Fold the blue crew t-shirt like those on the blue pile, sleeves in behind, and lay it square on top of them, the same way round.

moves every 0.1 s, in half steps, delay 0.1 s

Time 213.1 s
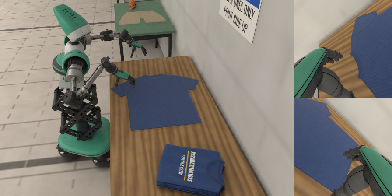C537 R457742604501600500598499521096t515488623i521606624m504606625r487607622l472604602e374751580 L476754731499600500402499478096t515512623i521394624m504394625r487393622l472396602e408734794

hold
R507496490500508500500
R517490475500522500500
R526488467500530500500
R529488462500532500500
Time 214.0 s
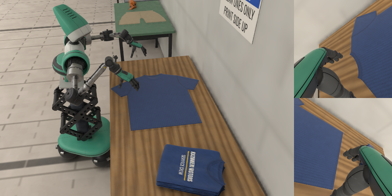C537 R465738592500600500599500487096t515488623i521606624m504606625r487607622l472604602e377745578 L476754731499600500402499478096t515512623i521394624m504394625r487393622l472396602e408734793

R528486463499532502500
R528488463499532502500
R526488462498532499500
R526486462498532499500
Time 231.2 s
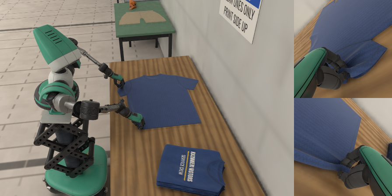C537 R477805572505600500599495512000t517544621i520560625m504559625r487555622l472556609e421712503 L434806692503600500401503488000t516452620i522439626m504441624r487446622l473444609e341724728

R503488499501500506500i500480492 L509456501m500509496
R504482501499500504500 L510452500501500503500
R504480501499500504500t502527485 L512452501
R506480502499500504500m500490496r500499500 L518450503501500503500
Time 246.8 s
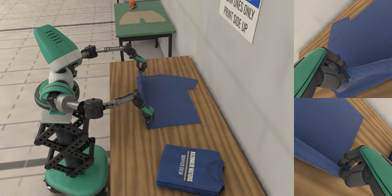C537 R492792574483599498598517511000t515547621i527556625m505558625r487552622l473555609e425713508 L481771697493600499401493488000t516452621i522439626m504442624r487447622l473444609e381737721

R480500498 L480500498 B510500500
R478500497 L477500498 B511500500
R475500497 L475498497 B513500500
R471500497 L473498496 B514500501
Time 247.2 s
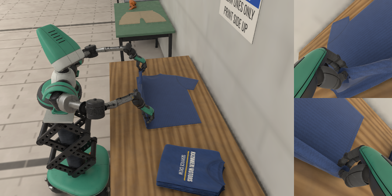C537 R492792574483599498598517511000t515547621i527556625m505558625r487552622l473555609e427713506 L481771697493600499401493488000t516452621i522439626m504442624r487447622l473444609e381736724

R471500497e488504482 L472500498 B515500501
R471500497 L468502497 B515500500
R469500496 L466500496 B516500500
R466498496 L468498497 B516500500
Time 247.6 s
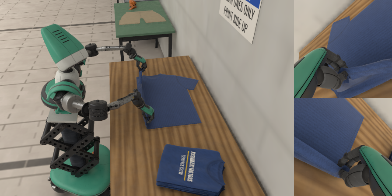C537 R492792574483599498598517511000t515547621i527556625m505558625r487552622l473555609e431713503 L481771697493600499401493488000t516452621i522439626m504442624r487447622l473444609e382735726

R468498497 L468498497 B516500500
R469500496 L469500496 B516500500
R469500496 L471498497 B515500500
R471500497 L472498498 B514500500
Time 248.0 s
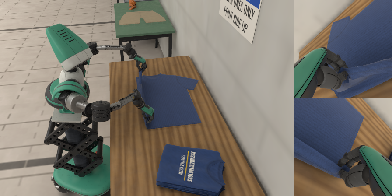C537 R492792574483599498598517511000t515547621i527556625m505558625r487552622l473555609e436713501 L481771697493600499401493488000t516452620i522439626m504442624r487447622l473444609e383733729

R472498498 L473500496 B513500501
R477498498 L475500497502500501500 B512500501
R480500498 L477500498 B510500500
R482500497 L482498497 B509500500
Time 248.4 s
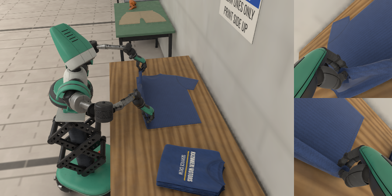C537 R492792574483599498598517512000t515547621i527556625m505558625r487552622l473555609e439712499 L481771698493600499401493488000t516452620i522439626m504442624r487447622l473444609e383731730

R485498497 L487498498 B507500500
R491498499 L490498498 B505500500
R493498500 B503500500
hold
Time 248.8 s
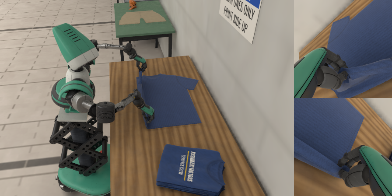C537 R492792574483599498598517512000t515547621i527556625m505558625r487552622l473555609e441712498 L481771698492600500401492488000t516452620i522439626m504442624r487447622l473444609e383730731

hold
hold
R510496500501500503500 L530504502498500503500
R522496500501500506500e506488512 L560508505498500506500
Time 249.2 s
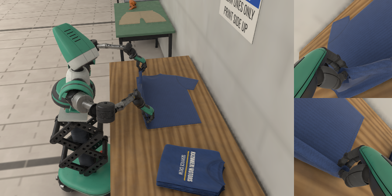C537 R491792574483599498598517512000t515547621i527556625m505558625r487552622l473555609e442712498 L481771698492600500401492488000t516452620i522439626m504442624r487447622l473444609e384730731

R528502502500500507500e514482522 L570518505499500509500
R525508503499500509500e516482523 L566526507499500509500
R520508502499500509500e516488523 L559532507499500509500
R519510501499500509500e515494520 L551532506499500509500
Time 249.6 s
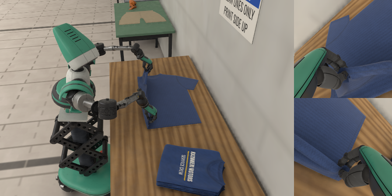C537 R496792575478597497597522512000t515547621i527556625m505558625r487552622l473555609e444709502 L494775699486599498402486488000t516452621i522439626m504442624r487447622l473444609e398736728

R516512501499500509500e515496520 L547538506500500510500
R514514500499500509500e516496523 L544540506500500510500
R513514502499500509500e514498519 L538542505499500509500
R510516502500500507500e513504516 L532546503499500509500
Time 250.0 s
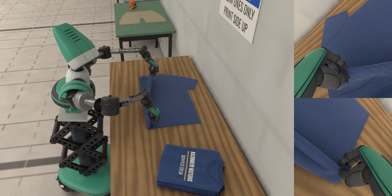C537 R500795575471596496595529511000t515547621i527556625m505558625r487552622l473555609e447708507 L505783700478597497403478488000t516452621i522439626m504442624r487447622l473444609e410740722

R509514501500500507500 L528544502500500510500
R507514500499500509500 L520542502500500510500
R506516499499500509500 L516544501499500509500
R504516501499500509500 L512544501499500509500
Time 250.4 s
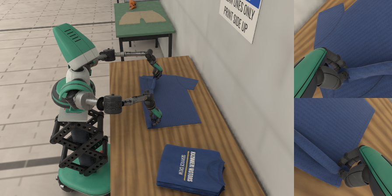C537 R502798575465594496593535511000t515547621i527556625m505558625r487552622l473555609e450709510 L510792701470595496405470489000t516452621i522439626m504443624r487447622l473444609e419744717

R504514501499500509500 L509540501499500509500
R502512501499500509500 L504536501500500507500
R500508500 L503522499501500506500
hold
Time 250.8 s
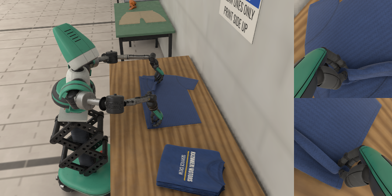C537 R502802576459591495590542511000t515547621i527556625m505558625r487552622l473555609e452711513 L512801701464593495408463489000t516452621i522439626m504443624r487447622l473444609e423746712

hold
hold
hold
hold
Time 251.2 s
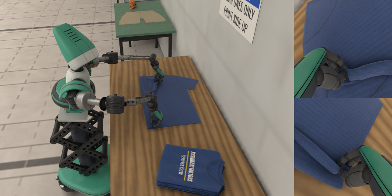C537 R502802576458591495590542511000t515547621i527556625m505558625r487552622l473555609e453712513 L512802701463593496408462489000t516452621i522439626m504443624r487447622l473444609e424747711

hold
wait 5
R506500499502500494500t504523487i493483493m500490496 L504498501500500493500t503477488i498521492m501507497r500499500
R510500500502500490500t502511495i494489496m500494498r500503500l499503500 L509498501501498488500t501490495i498514495m501503498r500497500l500497500
R510500500502500487500t501492502i497500499m500502500r500508500l499509500 L509498501502498487500t499509502i498502499m500497501r500492500l500494500
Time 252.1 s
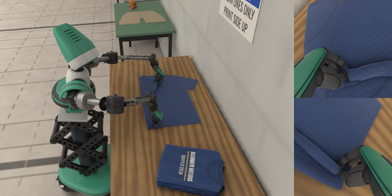C537 R503802575461592495591539511000t514547621i524557625m504558625r487552622l473555609e452712513 L513802701466594496407465489000t516452621i524440626m504442624r487446622l473444609e423747712

R509500501501500484500t501487504i498501500m500501501l500507500 L509500501502500487500t499514504i498501500m500498501r500494500l500494500
R509500501501500484500t501480503i498508500m500507500r500509500l500508500 L509500501500500486500t499521504i499494500m500492501r500491500l500491500
R509500501501500484500t501487502i498504500m500502500r500503500l500502500 L509498501500500486500t500512502i499497500m500497500r500497500l500497500
R509498501503500485500t500491500i499507500m500506500r500506500l500506500 L509500501502500487500t500509500i500493500m500494500r500494500l500493500
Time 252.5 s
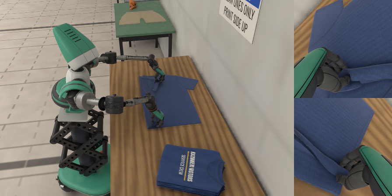C537 R506802576471596497595529511016t515532624i521562625m504562625r487562622l472564609e451711512 L516802701475597496404475488016t515469625i521438626m504437625r487437622l473435609e421748714

R509498501503500485500t500499500i500502500m500502500r500503500l500503500 L510500500502500487500t500500499i500499500m500499500r500499500l500499500
R509498501500500486500t500495500i500507500m500507500r500508500l500508500 L509498501502500487500t500505500i500494500m500494500r500494500l500493500
R509498501500500486500t500499500i500502500m500503500r500503500l500503500 L509498501502500487500t500501500i500498500m500498500r500498500l500498500
R509498501503500485500t500494500i500507500m500507500r500507500l500507500 L509498501502500487500t500507500i500493500m500493500r500493500l500493500
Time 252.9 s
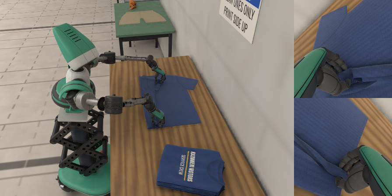C537 R508802576482598498598518512027t515526624i521568625m504568625r487568622l472570609e451710511 L518802702485599498402485488026t515474624i521433626m504432625r487432622l473430609e418748715

R510498500503500485500t500498500i500502500m500502500r500502500l501502500 L509498501502500487500t500502500i500498500m500498500r500498500l500498500
R509498501501500484500t500493500i500507500m500507500r500507500l501507500 L509496501500500486500t500507500i500493500m500493500r500493500l500493500
R508498503501500484500t500498500i500502500m500502500r500502500l500502500 L510496502500500486500t500502500i500498500m500498500r500498500l500498500
R509496501503500485500t500493500i500506500m500506500r500506500l500506500 L509496501502500487500t500507500i500493500m500493500r500493500l500493500e491496506
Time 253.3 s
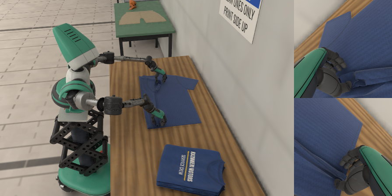C537 R511802576493600499599507512038t515521624i521573625m504574625r487574622l473576609e450711509 L521802702495600499401495488037t515479624i521427626m504427625r487427622l473424610e416749717

R509496501502500487500t500498500i500502500m500501500r500502500l500502500 L509496501502500487500t500502500i500498500m500498500r500498500l500498500e490494508
R508494498500500486500t500493500i500507500m500507500r500507500l500506500 L510494500502500487500t500507500i500494500m500494500r500493500l500494500
R507496500500500486500t500493500i500506500m500507500r500507500l500506500 L509496501501500488500t500507500i500494500m500494500r500493500l500494500
R504496501501500491500 L504496501501500491500
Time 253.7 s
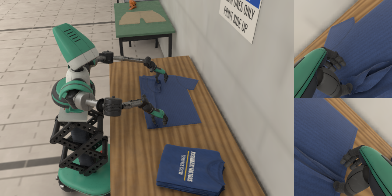C537 R513801576504600500599496512049t515515624i521579625m504579625r487580622l472581609e449712508 L523801702505600501401505488048t515485624i521421626m504421625r487421622l472419610e414749718

R502498501l500503500
Ri500501500
hold
hold
R506502499499500497500 L510500502
